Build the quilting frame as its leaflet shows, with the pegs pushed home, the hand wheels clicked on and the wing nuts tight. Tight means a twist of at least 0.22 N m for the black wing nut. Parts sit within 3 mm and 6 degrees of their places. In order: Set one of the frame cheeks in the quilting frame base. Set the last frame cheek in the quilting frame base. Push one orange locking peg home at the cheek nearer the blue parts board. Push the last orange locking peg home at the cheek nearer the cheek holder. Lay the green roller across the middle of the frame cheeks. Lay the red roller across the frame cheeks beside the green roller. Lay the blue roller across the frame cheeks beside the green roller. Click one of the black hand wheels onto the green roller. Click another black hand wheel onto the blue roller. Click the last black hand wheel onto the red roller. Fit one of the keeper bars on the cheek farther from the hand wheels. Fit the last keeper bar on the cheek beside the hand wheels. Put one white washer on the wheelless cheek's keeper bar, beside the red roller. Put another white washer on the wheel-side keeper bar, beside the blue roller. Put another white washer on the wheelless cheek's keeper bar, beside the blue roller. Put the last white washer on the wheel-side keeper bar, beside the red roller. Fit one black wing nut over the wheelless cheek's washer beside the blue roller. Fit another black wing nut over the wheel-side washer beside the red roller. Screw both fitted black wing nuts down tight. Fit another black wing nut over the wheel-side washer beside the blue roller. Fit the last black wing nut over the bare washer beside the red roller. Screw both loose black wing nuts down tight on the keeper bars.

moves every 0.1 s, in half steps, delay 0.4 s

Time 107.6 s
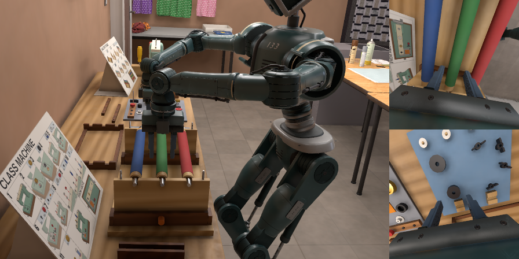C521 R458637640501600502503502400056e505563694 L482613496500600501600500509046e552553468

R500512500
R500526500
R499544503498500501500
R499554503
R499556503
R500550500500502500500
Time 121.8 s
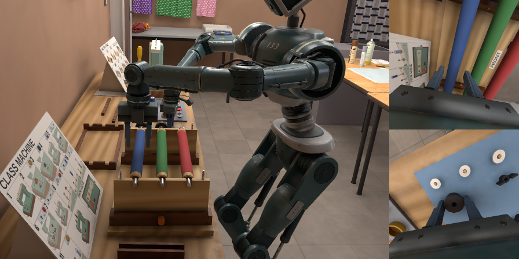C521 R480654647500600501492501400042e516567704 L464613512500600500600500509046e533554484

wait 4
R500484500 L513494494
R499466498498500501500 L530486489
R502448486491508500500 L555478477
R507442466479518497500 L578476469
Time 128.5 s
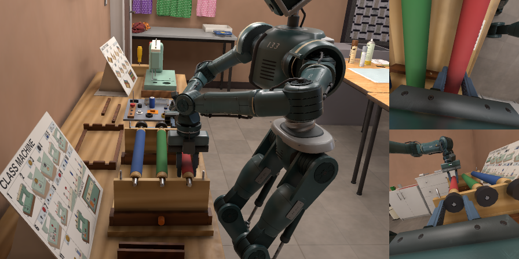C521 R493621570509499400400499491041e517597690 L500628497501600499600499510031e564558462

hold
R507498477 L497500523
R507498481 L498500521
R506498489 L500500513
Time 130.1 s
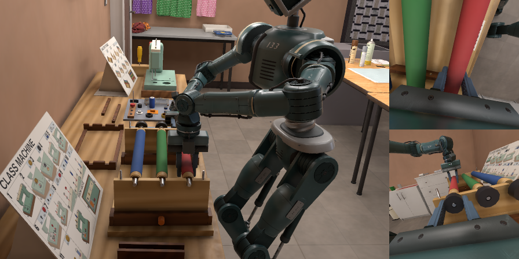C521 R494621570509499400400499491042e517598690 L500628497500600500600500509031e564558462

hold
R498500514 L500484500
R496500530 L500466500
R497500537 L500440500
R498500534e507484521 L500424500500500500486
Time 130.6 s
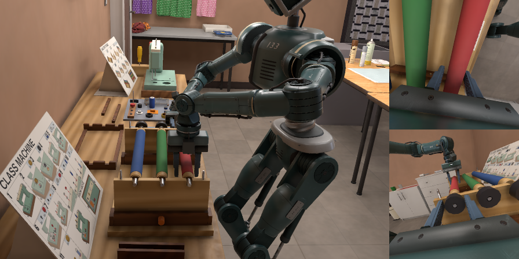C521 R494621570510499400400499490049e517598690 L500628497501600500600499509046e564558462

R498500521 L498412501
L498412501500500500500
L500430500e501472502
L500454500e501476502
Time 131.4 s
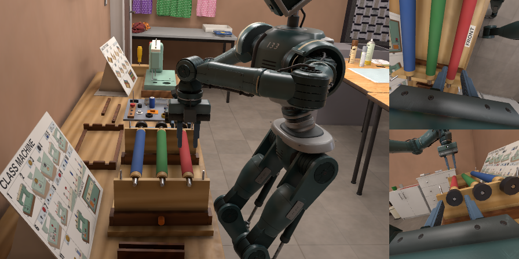C521 R493621577510499400400499490049e519595695 L500604497500600500600500510032e566550461

L500500500
hold
B500496496
B501490488
B501482479
B501475472
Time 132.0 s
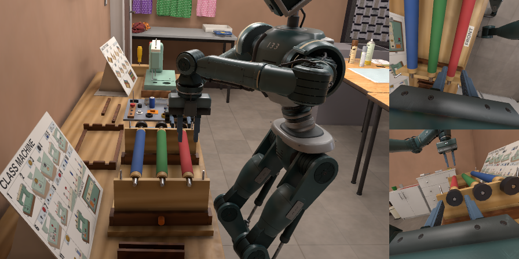C521 R493621577510499400400499490049e519595695 L500601497500600500600500509032e566548462

B500470467
B500467464
B500466462
B501468463
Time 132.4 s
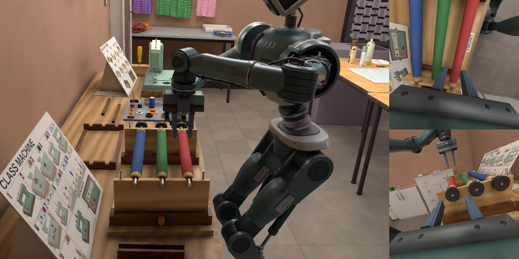C521 R491621586505499400400499495049e521595700 L494601506500600500600500505032e560548466

B501471466
B500475472
B500481479
B500488486
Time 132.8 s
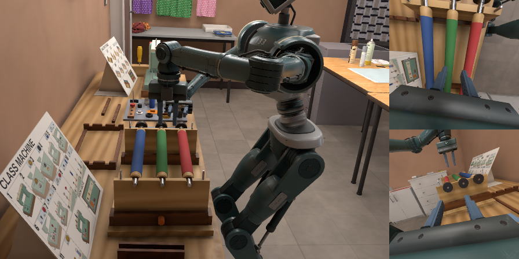C521 R488621611495499400400499505049e530595720 L482601531501600500600499495032e544548483

B501495493
B501495494
B503490488
B505481478
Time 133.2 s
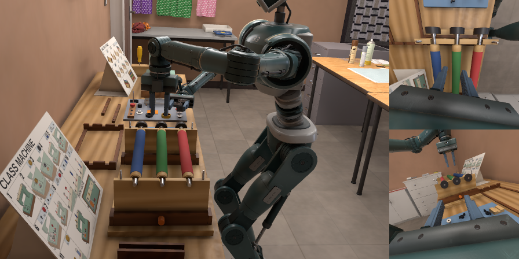C521 R487621628487499401401499513049e538595736 L476600549501600500599499487032e532548498

B507474469
B508469464
B509467461
B508466461
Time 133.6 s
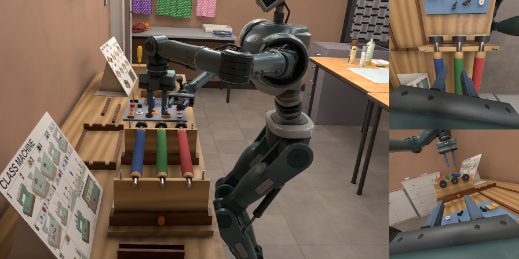C521 R487621634484499401401499516049e541595740 L473601555500600500599500484032e528548503

B508467462
B507472467
B506478473
B504484480
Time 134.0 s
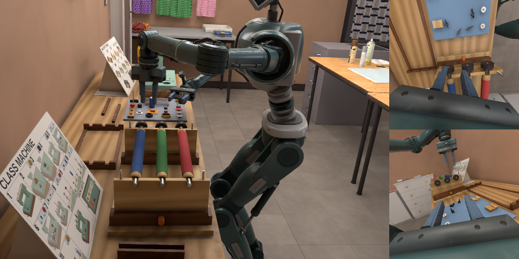C521 R485621658474499404404499527049e549595756 L463601581501600500596500473032e514548521

B502491490
B502495494
B504493490
B509485480
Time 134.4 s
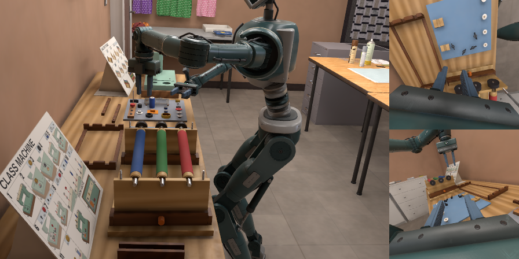C521 R486621678465499406406499535049e560595771 L457601604501600500594499465032e501548541

B513476469
B515470462
B516467458
B517467458
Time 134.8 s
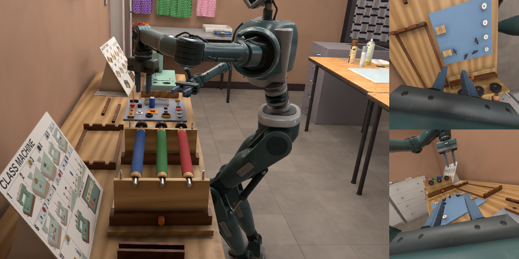C521 R486621684462499408408499538049e563595775 L455601610501600500592500462032e497548547

B516469459
B514473465
B511479473
B507487483
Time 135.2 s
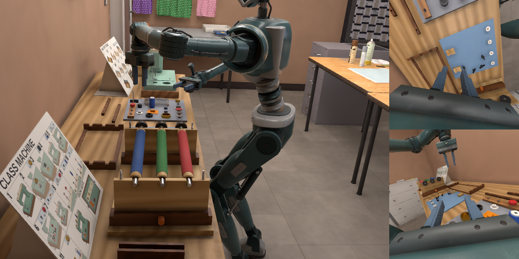C521 R487621708452499412412499548049e573595789 L448601639501600500588500452032e484548569

hold
hold
L499502498 B500500500
L491510509503496501500
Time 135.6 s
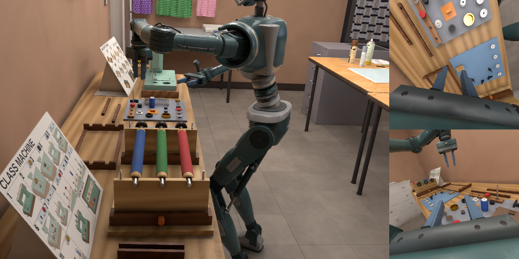C521 R490621729444499417417499556049e585595802 L444601663501600500583499444032e473548592

L481520522504488500500
L467536535511480499500
L455550547515474500500
L449558556515470500500
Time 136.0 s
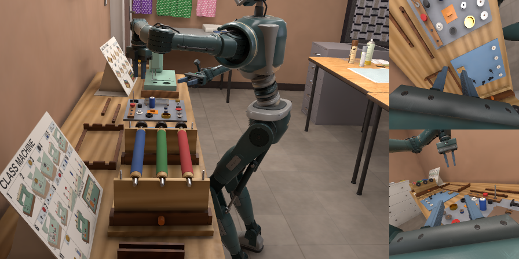C521 R491621730443499418418499557049e586595803 L444601665500600500582500443032e472548595

L447560557517468499500
L447560557519466498500
L446558555518466496500
L445558558518468496500
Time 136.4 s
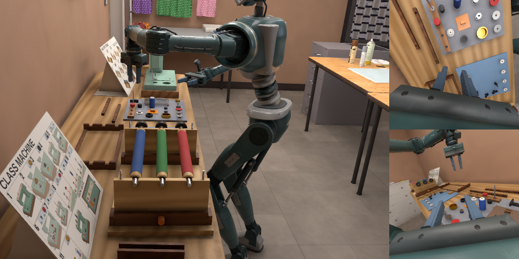C521 R491621730443499418418499557049e586595803 L436609673500600508590503457032e469551600

L445560558518468496500
L447558557517468494500
L450554554517470494500
L460542542514478496500
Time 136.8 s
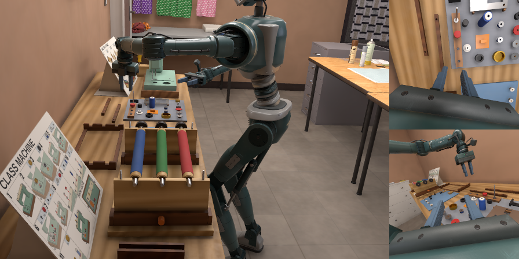C521 R491621730443499418418499557049e586595803 L425622685500598521598504481032e465558609

L473528528509486496500
L487512515504492498500
hold
hold
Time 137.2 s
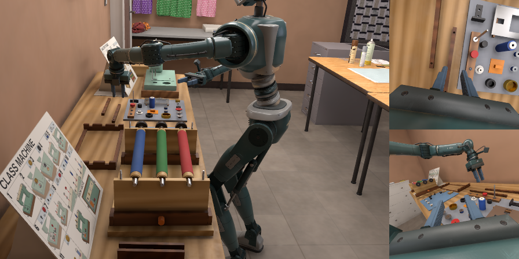C521 R491621730443499418418499557049e586595803 L414634697499595532600501502032e463567622

hold
hold
L499512507
L498526514
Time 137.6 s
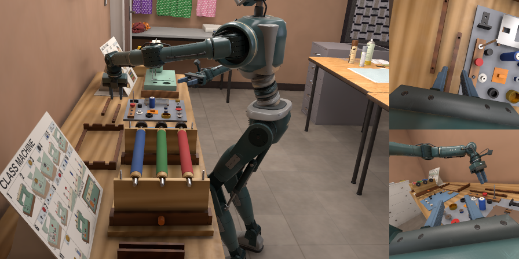C521 R491621730443499418418499557049e586595803 L412636699498594534600499507032e463570627

L497546523
L497558528501500502500
L498560525
L498550521
L499538516
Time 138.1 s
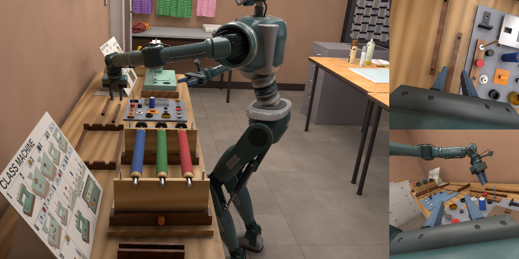C521 R491621730443499418418499557049e586595803 L412639701498594534600499507032e463571629

L499528512
L500518504
hold
hold
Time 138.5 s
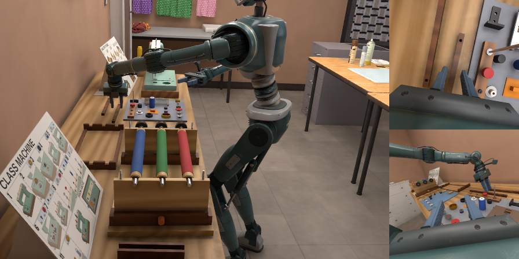C521 R491621730443499418418499557049e586595803 L411651706498594534600500507032e464577637

L500498500500500500468
hold
hold
hold
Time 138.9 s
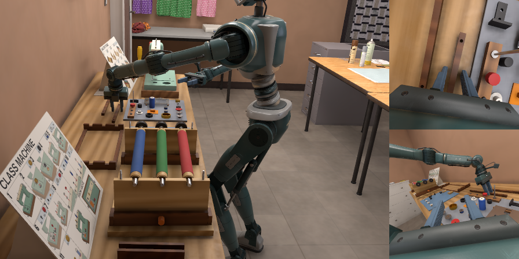C521 R491621730443499418418499557049e586595803 L411655707498594534600500507032e466580641

hold
hold
hold
hold
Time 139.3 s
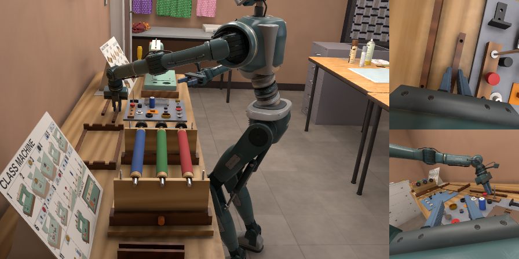C521 R491621730443499418418499557049e586595803 L411654707498594534600500507013e465580641

L500484500
L499466498
L493444485500496500500
L487432471499490498500
L476428447499482498500e488452446
L469436426497474499500
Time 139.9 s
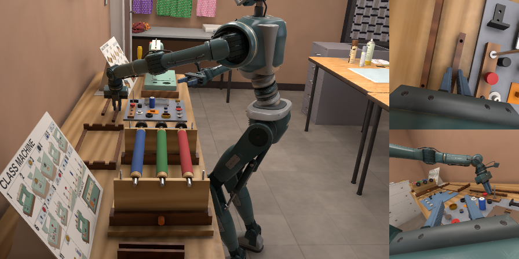C521 R491621730443499418418499557049e586595803 L411652708498594534600500507013e465579640

L464440415498470501500
L462442416500472500500
L462440416500472500500
L464440415499470498500
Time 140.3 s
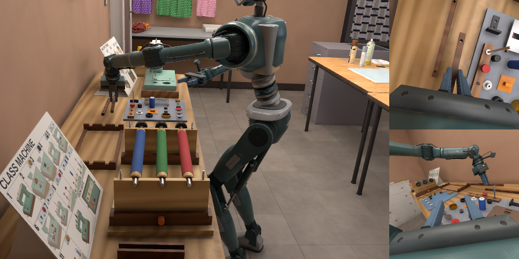C521 R491621730443499418418499557049e586595803 L407639699495594533599500517013e463571632

L464442417500470500500
L462440416500470500500
L462442416500472500500
L463442418501472502500
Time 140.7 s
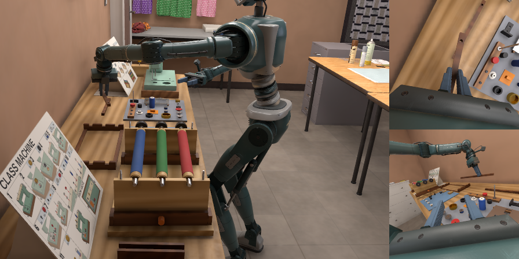C521 R491621730443499418418499557049e586595803 L400626681488594531593500537013e463564618

L463442418501470502500
L467444423501472502500
L473458442501480502500
L483474464501488502500
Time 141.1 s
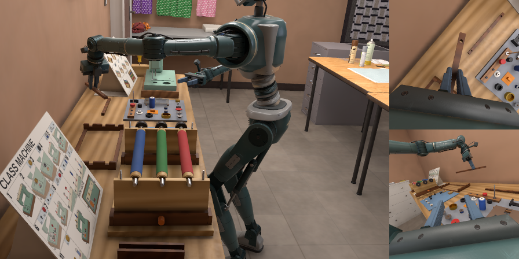C521 R491621730443499418418499557049e586595803 L392614664481594528583499557013e465558609

L492488482500494500500
hold
hold
hold
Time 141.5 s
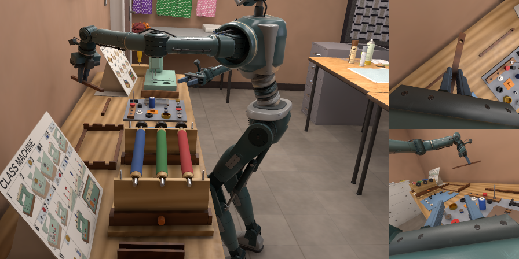C521 R491621730443499418418499557049e586595803 L385603649475594525571500570013e467554604

B500501504
B499505517
B497510535
B495515552
B494518561
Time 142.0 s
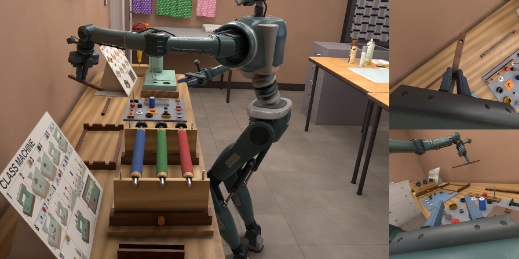C521 R491621730443499418418499557049e586595803 L385602648475594525570500571013e467554604

B494518563
B494517559
B495514549
B497510535
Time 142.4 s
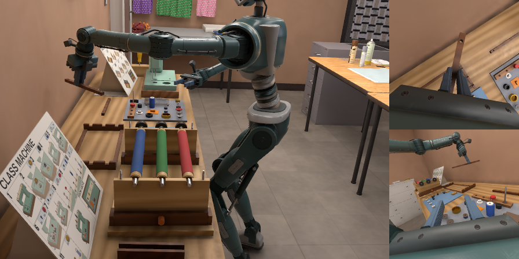C521 R486621719451499413413499549049e574595800 L388602627473594522563500577013e474554590

B499505517
B500503512
B500506523
B500512541
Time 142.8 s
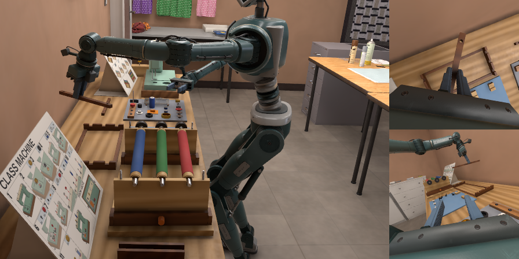C521 R480621695467499406406499533049e553595790 L399603588469594518549499587013e490554566

B500518556
B500520563
R500500500 B499520563
B499517556
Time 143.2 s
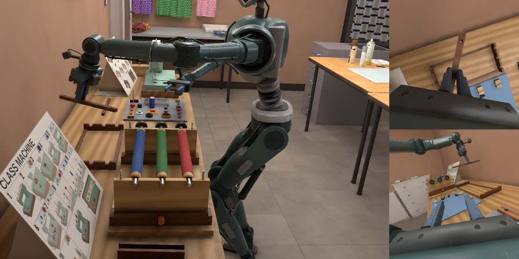C521 R478621688472499404404499528049e546595787 L404602576469594515544500590013e496554560

B500513543
B500507525
B500503512
B501504516
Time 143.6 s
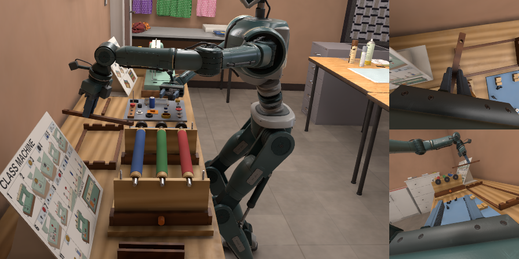C521 R475621662489499401401499511049e524595772 L421603540466594510528499596013e514554540

B503509532
B505515550
B505519561
B505520565
